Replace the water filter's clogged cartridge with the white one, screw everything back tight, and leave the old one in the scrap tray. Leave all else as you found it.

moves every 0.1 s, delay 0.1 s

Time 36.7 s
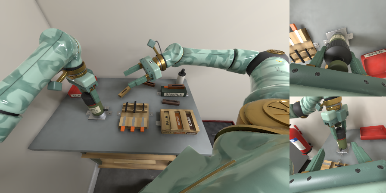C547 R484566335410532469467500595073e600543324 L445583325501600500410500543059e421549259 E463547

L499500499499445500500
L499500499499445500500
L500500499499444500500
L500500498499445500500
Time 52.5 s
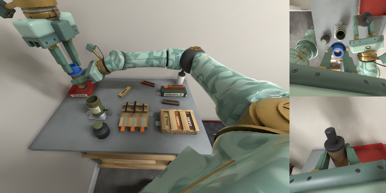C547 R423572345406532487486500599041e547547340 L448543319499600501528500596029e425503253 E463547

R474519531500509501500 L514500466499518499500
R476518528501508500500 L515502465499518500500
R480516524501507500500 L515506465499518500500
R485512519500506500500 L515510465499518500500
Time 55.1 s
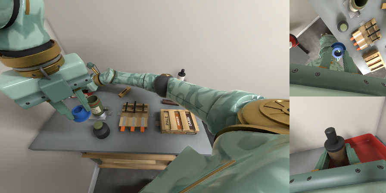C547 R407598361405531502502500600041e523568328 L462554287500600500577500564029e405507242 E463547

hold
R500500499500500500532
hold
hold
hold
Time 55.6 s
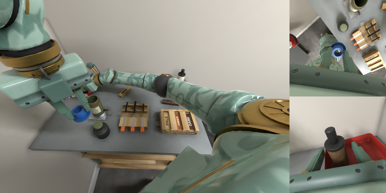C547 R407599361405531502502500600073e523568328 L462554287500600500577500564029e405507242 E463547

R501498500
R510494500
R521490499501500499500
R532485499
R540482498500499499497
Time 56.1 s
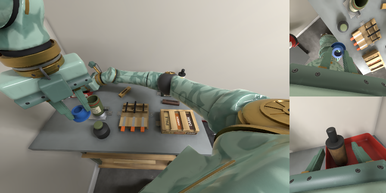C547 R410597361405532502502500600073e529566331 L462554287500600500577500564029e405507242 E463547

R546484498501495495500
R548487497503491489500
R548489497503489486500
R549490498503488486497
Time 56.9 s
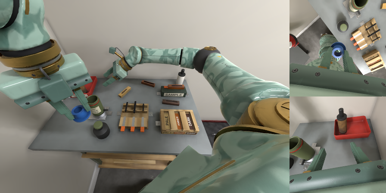C547 R451586360420558485478495597067e562546340 L462554287500600500577500564029e405507242 E463547

R550490498503488485500
R550490499503488485500
R551490499504487485500
R552489500504487485495e515479495
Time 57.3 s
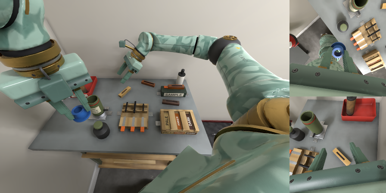C547 R470583360435573478463496593063e572537338 L462554287500600500577500564029e405507242 E463547

R551490504505488486500e515480494
R550491508508489488500
R551492512510488488500
R551492513510488489496
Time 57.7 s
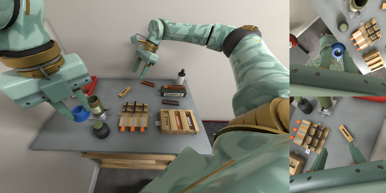C547 R493579361456586475447498585058e580530336 L462554287500600500577500564029e405508242 E463547

R550492514510488489500
R551491515511488489497
R551491515511488489500
R551492515511489489500
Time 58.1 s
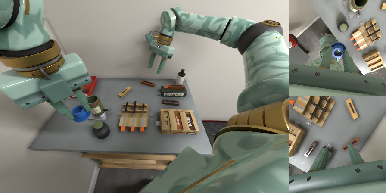C547 R515576367474595483433495574051e588526332 L462554287500600500577500564029e405508242 E463547

R550491515511489489500
R550491515511488489496
R548492514510489489500
R545493514509490490500
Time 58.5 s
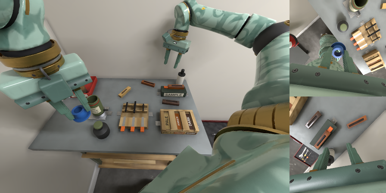C547 R539572374492600498419495559047e596526327 L462554287500600500577500564029e405508242 E463547

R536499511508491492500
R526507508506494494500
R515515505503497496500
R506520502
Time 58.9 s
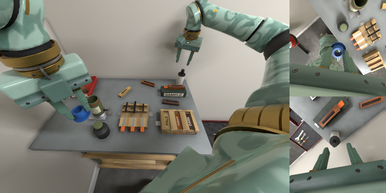C547 R554572379503600508413498549047e602528322 L462554287500600500577500564029e405508242 E463547

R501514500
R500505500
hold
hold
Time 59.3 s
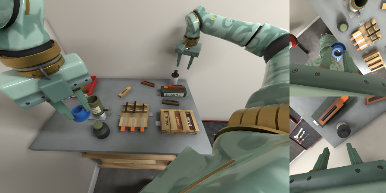C547 R556578380505599509412500547047e603530322 L462554287500600500577500564029e405507242 E463547

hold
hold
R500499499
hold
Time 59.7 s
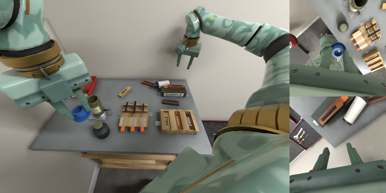C547 R556578380505599509412500548047e603530322 L462554287500600500577500564029e405508242 E463547

hold
R494501498503503498497
R487502496505507497496
R480502494507510496500e491494506
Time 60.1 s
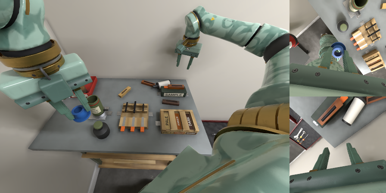C547 R555579380506599511413500549045e603530322 L462554287500600500577500564029e405508242 E463547

R477503493508511495497e488491507
R476503492509513494500
R474503492510514494500
R473503492510514494500
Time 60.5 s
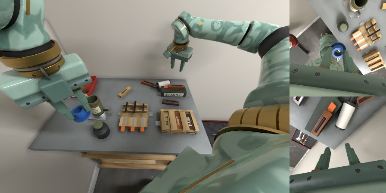C547 R546580377516596521422499563040e598527326 L462554287500600500577500564029e405507242 E463547

R474503491510514494496
R474503491510514494500
R474503492510513495500
R474504491510513495500
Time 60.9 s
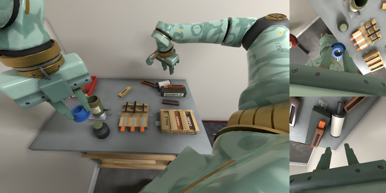C547 R534581373530590530437495578036e585522332 L462553287500600500577500564029e405507242 E463547

R474506491510514494495
R474514491509514494500
R474521491509513495500
R477525491509512495500
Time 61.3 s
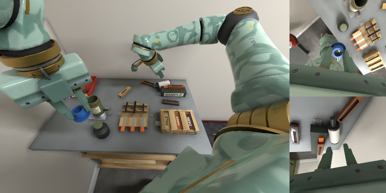C547 R522585370545582535454487588031e567521338 L462554287500600500577500564029e405507242 E463547

R481525492508511495500
R485521494506508497500
R489515496504505498497
R494508497502503499500
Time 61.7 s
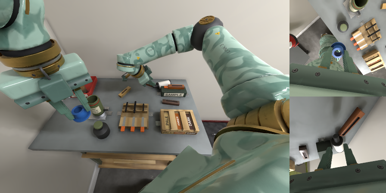C547 R514595367555575536466480592031e549526340 L462554287500600500577500564029e405507242 E463547

hold
hold
hold
hold
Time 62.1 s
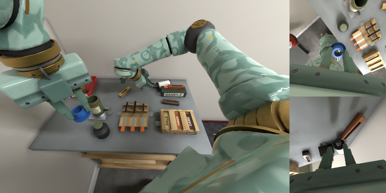C547 R512598366558573536470478593028e546528340 L462554287500600500577500564029e405507242 E463547

hold
R504504502501499502500
R507509504503499504496
R508511504503498505500
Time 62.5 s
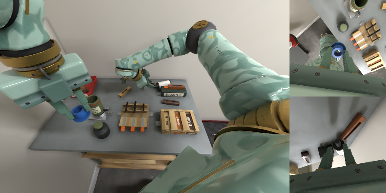C547 R513599367556574538469477592027e547528340 L462554287500600500577500564029e405507242 E463547

R507510504503498505500
R506508504
R505506503501500501500
R505506503
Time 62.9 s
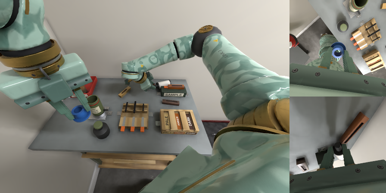C547 R516603369551575541469472591024e553531341 L462554287500600500577500564029e405507242 E463547

R505506503
R505506503
R504505503
R502503502
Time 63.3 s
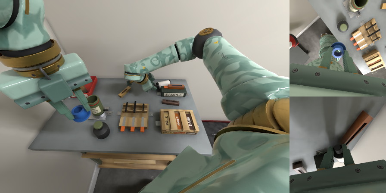C547 R518606370551575541469471591024e555533341 L462554287500600500577500564029e405507242 E463547

hold
hold
R501502500499500500476
hold
hold
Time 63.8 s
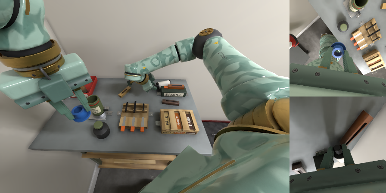C547 R518606370551575542469471591023e555533341 L462554287500600500577500564029e405508242 E463547

hold
hold
hold
R502501500500500501500
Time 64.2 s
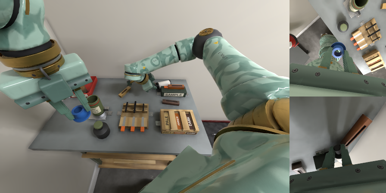C547 R518606370551575541469471591017e555533341 L462554287500600500577500564029e405508242 E463547

R502497500498500505500
R503492501496500509500
R504487501496500513500
R505484500495500515500
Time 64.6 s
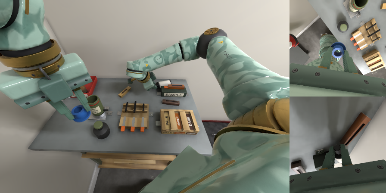C547 R518605370546580539471472591017e560533340 L462554287500600500577500564029e405507242 E463547

R506482501495500516500
R507482502495500517500
R508484502494500518500
R509485502494500518500
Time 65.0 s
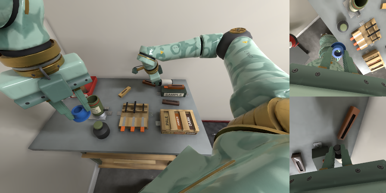C547 R520599371528590534477472593017e577532337 L462553287500600500577500564029e405507242 E463547

R510486503494500517500
R511486503494500517500
R512487503494500517500
R512488504494500518500
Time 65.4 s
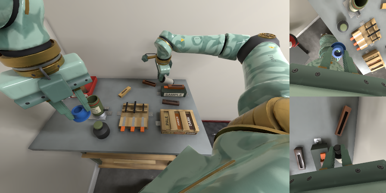C547 R525592372499597523485477596017e592534330 L462554287500600500577500564029e405507242 E463547

R512487504494500518500
R512483503494500517500
R509476500494500517500
R505469498494500518500
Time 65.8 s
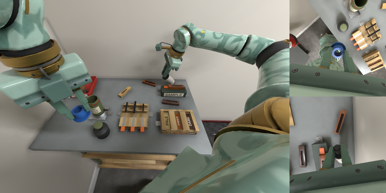C547 R530587374476596515490482598017e603536322 L462554287500600500577500564029e405507242 E463547

R503466497495500517500
R500466495495500515500
R491470491495498514500
R480474486495496513500
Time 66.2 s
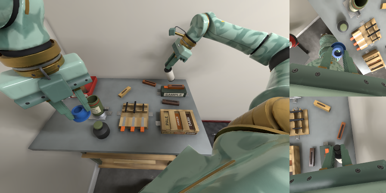C547 R531572373449586507494489599017e609536317 L462554287500600500577500564029e405507242 E463547

R467479481495495511500
R457483476495494510500
R453484473496493510500
R452484473496492510500
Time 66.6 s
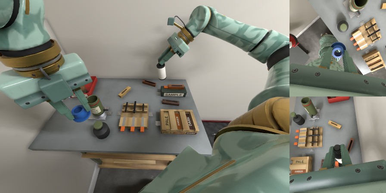C547 R518563365435576496489495599017e606535319 L462554287500600500577500564029e405507242 E463547

R452485473495492511500
R452486473495493510500e480496516
R452489472497494507500e478494516
R453492473498494504500
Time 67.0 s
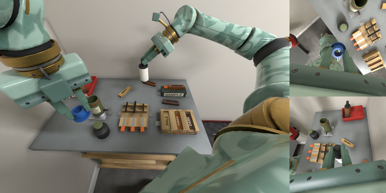C547 R497557354425564483478499597017e599534325 L462553287500600500577500564029e405507242 E463547

R453496473499494502500
R452498473500495501500
R452499473500495500500
R453499473500495500500
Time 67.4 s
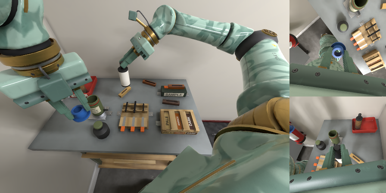C547 R476554342425561476469500595017e586532333 L462553287500600500577500564029e405507242 E463547

R453499473501495500500
R453499474501495500500
R456498476500496500500e458492507
R461499478500496500500
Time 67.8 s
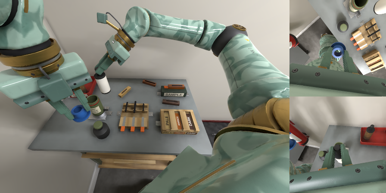C547 R458554332427561470463500593017e567530339 L462553287500600500577500564029e405507242 E463547

R468499482501497500500
R476500486501498500500
R487499492
hold
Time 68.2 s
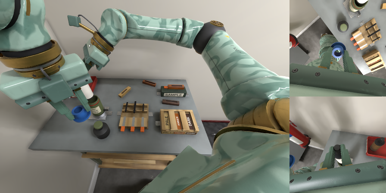C547 R441554323429562466457500590017e553528340 L462554287500600500577500564029e405508242 E463547

hold
hold
hold
hold
R503501501499500501500
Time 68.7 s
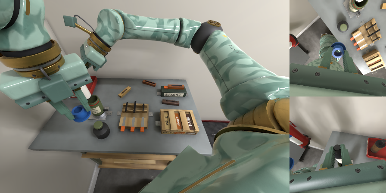C547 R440554322429562467457500590017e552528340 L462554287500600500577500564029e405508242 E463547

R505503502499500502500
R506505502499500502500
R506504502
R506505502499499502500
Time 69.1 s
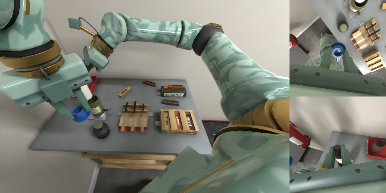C547 R442555323428560466457500590017e554530341 L462554287500600500577500564029e405508242 E463547

R505505502
R504506501
R502506500
R500506500
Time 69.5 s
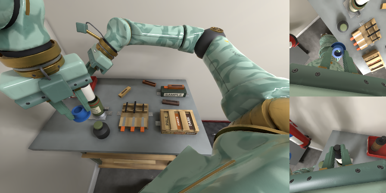C547 R444558324427558465457500590017e556533341 L462554287500600500577500564029e405508242 E463547

R500506500
hold
hold
hold
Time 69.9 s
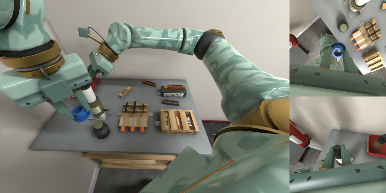C547 R444561324427558465456500590017e557534341 L462554287500600500577500564029e405508242 E463547

R501509499
R500520499
R500527500
R500529500
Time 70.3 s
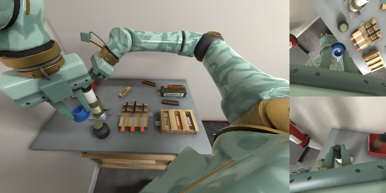C547 R444565324427558465457500590017e557536341 L462554287500600500577500564029e405508242 E463547

R500529500
R501528499
R501523499
R501517499
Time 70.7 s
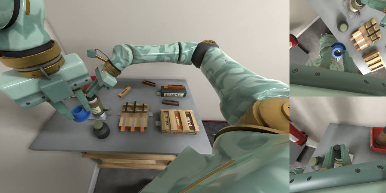C547 R444578324427558465456500590017e557543341 L462554287500600500577500564029e405508242 E463547

R500509499
hold
hold
R500500500500500500510
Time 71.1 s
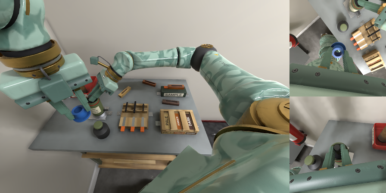C547 R444583324427558465456500590017e557545340 L462554287500600500577500564029e405508242 E463547

R500500500500500500505
hold
hold
hold
R500500500500501500496
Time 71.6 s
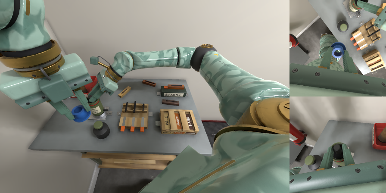C547 R444583324427558465456500590025e556545340 L462554287500600500577500564029e405508242 E463547

hold
hold
R501498500
R502493501
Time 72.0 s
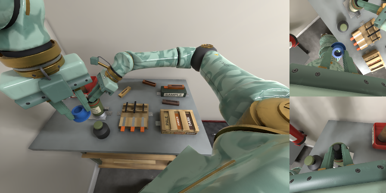C547 R444583324427558465457500590021e557545340 L462554287500600500577500564029e405508242 E463547

R504486501500500500504
R508482503
R512480505500500500509
R516477507
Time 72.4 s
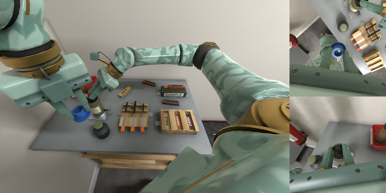C547 R446578325427558465457500590025e559543340 L462554287500600500577500564029e405508242 E463547

R520475510500500501504 L500500502
R524481514500502500500e523489497 L495504512
R526488518500506500504 L490508525
R530493525500509500500 L485512535
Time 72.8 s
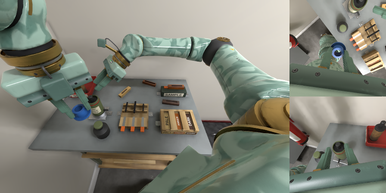C547 R454569330426558466459500591036e567538340 L461554290500600500577500564029e405509243 E463547

R535494530500511500504 L483514540
R538495531500512500500 L482514543
R537495530500512500503 L482514543e515521519
R531496527500510500500 L482513540e516521518
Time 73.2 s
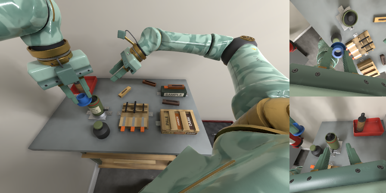C547 R469566342421558479474500597044e582537335 L453560306501600499577500564029e409515249 E463547

R524496521500508500500 L484512536
R513498511 L487510529
R505499503 L491507522
L495503512
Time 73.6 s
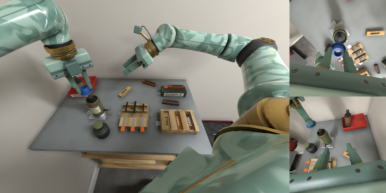C547 R480565351419558488485500599047e591537331 L446565322500600499577500564029e417523256 E463547

hold
R499499499
hold
hold
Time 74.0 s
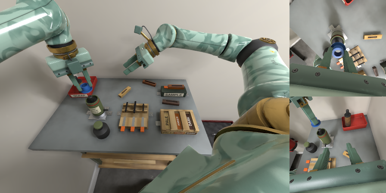C547 R480565352419558488485500599047e591537331 L445566325500600500577500564029e419524258 E463547

hold
L500509498
L500518497
L500518497
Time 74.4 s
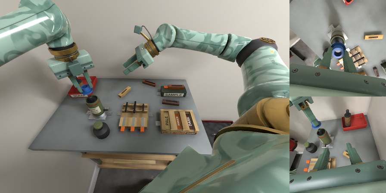C547 R480565352419558488485500599047e591537331 L445569325500600500577500564029e418525258 E463547

L500513498
L501510499
L501509499
L500510499
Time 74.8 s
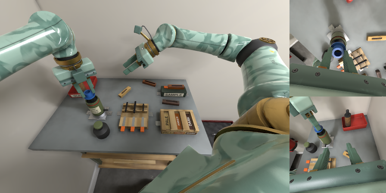C547 R480565351419558488485500599047e591537331 L445575324500600500577500564029e417529258 E463547

L500510499
L500510499
L501514499
L500518500
